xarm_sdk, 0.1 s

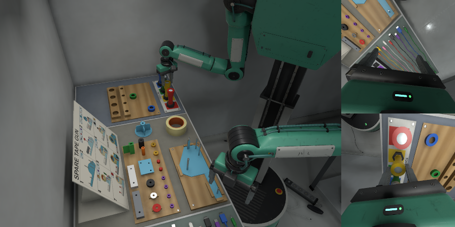R 121 -575 118, 0 0 -100, 92 -39 0, 41. L 652 32 253, 0 0 -100, 0 100 0, 110. Base. Camera 1105 118 929, -62 -42 -66, -57 82 1
right.set_servo_cartesian([120.7, -574.9, 117.7, -179.8, -0.1, 66.9])
right.set_gripper_position(317)
left.set_servo_cartesian([651.6, 31.5, 253.2, 179.9, -0.1, -180.0])
left.set_gripper_position(850)
base.move(0.0, 0.0, 0.0)

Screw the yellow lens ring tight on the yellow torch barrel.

right.set_servo_cartesian([121.5, -574.7, 117.8, -179.7, -0.1, 49.9])
right.set_gripper_position(271)
left.set_servo_cartesian([651.7, 31.7, 253.2, 179.8, -0.1, -179.9])
